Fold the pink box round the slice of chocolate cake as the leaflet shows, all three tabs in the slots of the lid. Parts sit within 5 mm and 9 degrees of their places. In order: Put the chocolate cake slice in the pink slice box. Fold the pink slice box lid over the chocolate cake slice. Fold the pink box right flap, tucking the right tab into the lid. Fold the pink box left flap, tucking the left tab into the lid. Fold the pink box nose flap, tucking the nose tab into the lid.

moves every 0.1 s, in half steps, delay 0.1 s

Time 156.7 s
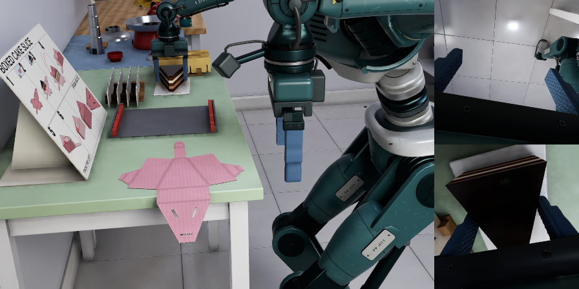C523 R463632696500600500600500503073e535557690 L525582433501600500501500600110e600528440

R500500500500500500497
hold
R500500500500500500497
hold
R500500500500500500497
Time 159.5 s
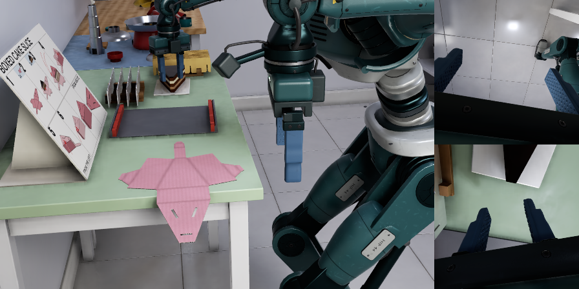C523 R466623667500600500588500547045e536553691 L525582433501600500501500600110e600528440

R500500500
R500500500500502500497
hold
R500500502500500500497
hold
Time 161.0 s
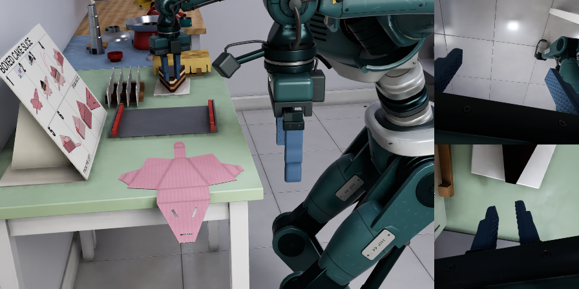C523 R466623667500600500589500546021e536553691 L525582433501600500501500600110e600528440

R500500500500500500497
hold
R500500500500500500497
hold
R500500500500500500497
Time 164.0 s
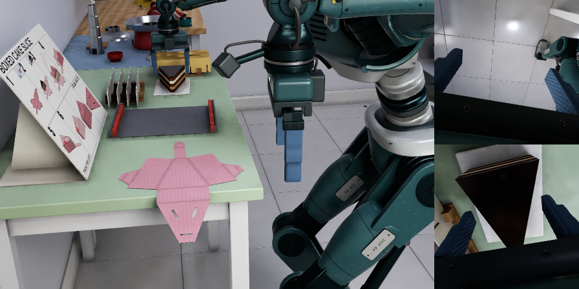C523 R463627694500600500600500507088e537555691 L525582433501600500501500600110e600528440

R500530500
R500518500
R500506500
hold
R500500500502500500497
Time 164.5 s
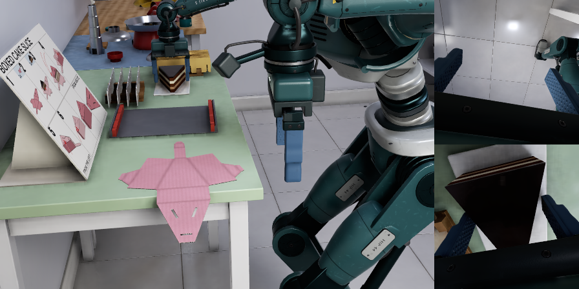C523 R463632694500600500600500506088e536557690 L525582433501600500501500600110e600528440

hold
R500500500500500500497
hold
R500500500500500500497
hold
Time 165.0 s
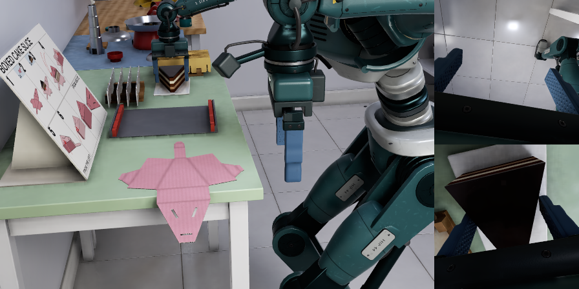C523 R463632694500600500600500506079e536557690 L525582433501600500501500600110e600528440

R500500500500500500497
hold
R500500500500500500497
hold
R500500500500500500497
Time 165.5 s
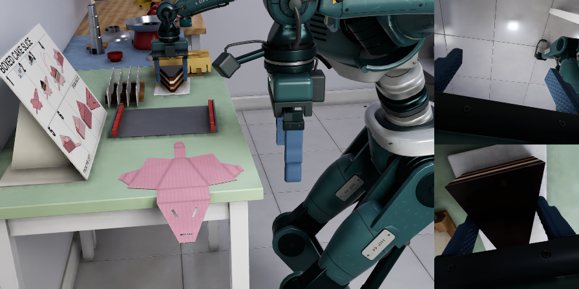C523 R463632694500600500600500506073e536557690 L525582433501600500501500600110e600528440

hold
R500500500500500500497
hold
R500500500500500500497
hold
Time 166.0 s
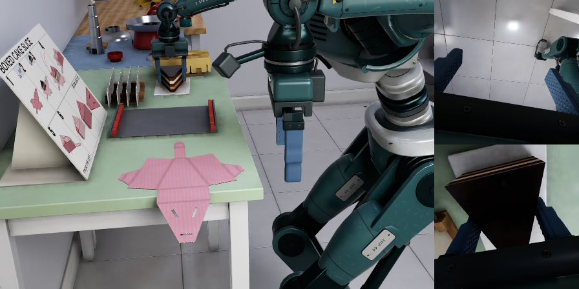C523 R463632694500600500600500506064e536557690 L525582433501600500501500600110e600528440

R500500500500500500497
hold
R500500500500500500497
hold
hold
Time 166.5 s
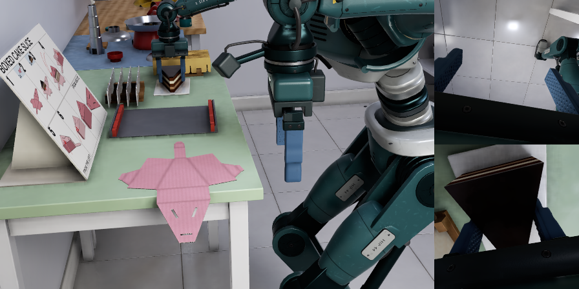C523 R463632694500600500600500506059e536557690 L525582433501600500501500600110e600528440

R500500500500500500497
R500498500
R500488500
R500476500500500500497
R500470500
R500472500
R500482500500500500497
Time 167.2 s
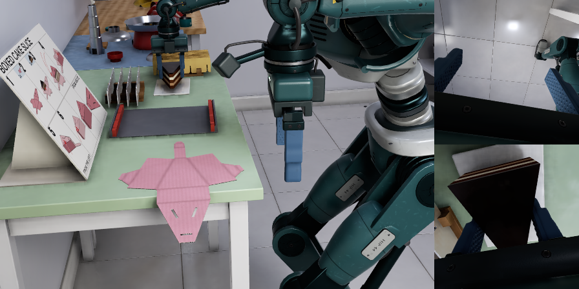C523 R463628694500600500600500506055e536556691 L525582433501600500501500600110e600528440

hold
hold
R498498500500500500497
R499498496
R502490478e502488502
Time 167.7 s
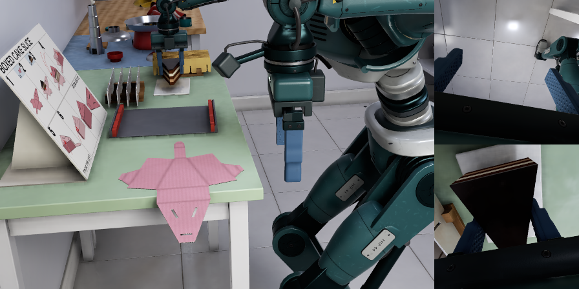C523 R463626694500600500600500506053e537556691 L525582433501600500501500600110e600528440

R506482458500496500497
R508482430500478500500
R508490410500460500500
R508492400500450500500
R510492400498448500500
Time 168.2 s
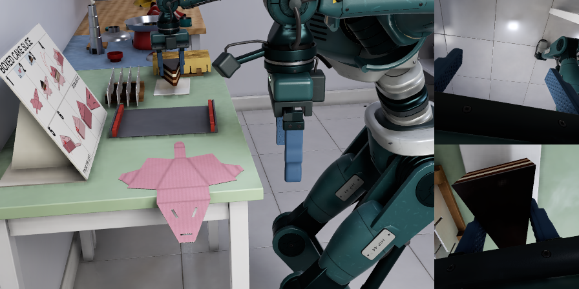C523 R465623680500600500598500522051e538553692 L525582433501600500501500600110e600528440

R510494398498448500497
R508496398500448500500
R508496400500444498500e467494481
R510496400500438498500e464494478
R510498400500434500500e462496474
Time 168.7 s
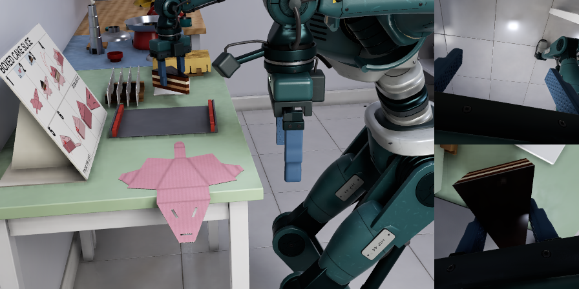C523 R468622653500600500575500566050e532553688 L525582433501600500501500600110e600528440

R510498400498432500500e459498469
R508498400498432500500e459496463
R510500398500432500500
R510500398500432500500
R510500400500434500500
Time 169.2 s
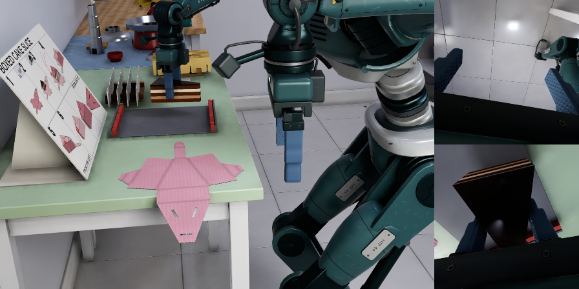C523 R471622626500600500520500598049e521552679 L525582433501600500501500600110e600528440

R510502400498434500500
R510500398498434500500
R510500398500434500500
R510502400500432500500e455498428
R510504400500432500500
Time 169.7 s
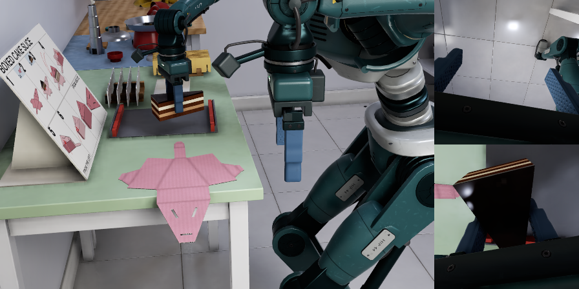C523 R474622598500600500458500591049e508553663 L525582433501600500501500600110e600528440

R510504400500432500500
R510504398498432500500
R510504400498432500500
R509504404500432502500
R508504408500432502500
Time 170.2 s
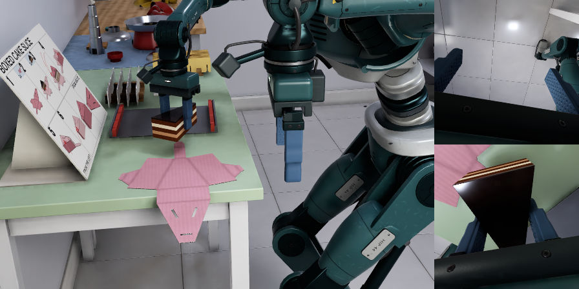C523 R477624571501600500412500547049e499555641 L525582433501600500501500600110e600528440

R509506416498444500500
R510508420498458500500
R508512422500472502500
R508514422500480502500
R507516424500482500500
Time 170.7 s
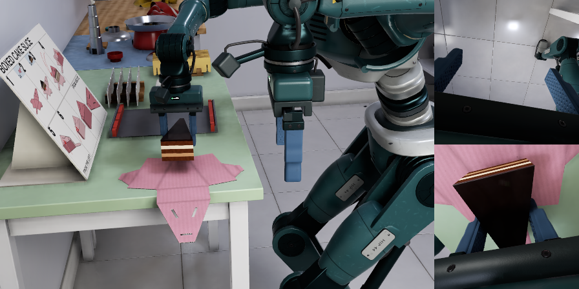C523 R479626548500600500400500502049e497557619 L525582433501600500501500600110e600528440

R508516430498484500500
R505510456498490500500
hold
hold
hold
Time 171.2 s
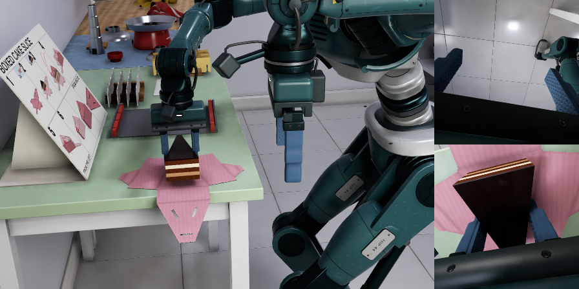C523 R480629534501600500400501490049e499561605 L525582433501600500501500600110e600528440

R499508504
R496516509500502500500
R496518507
R499514504500502500529
R502508500500500500500
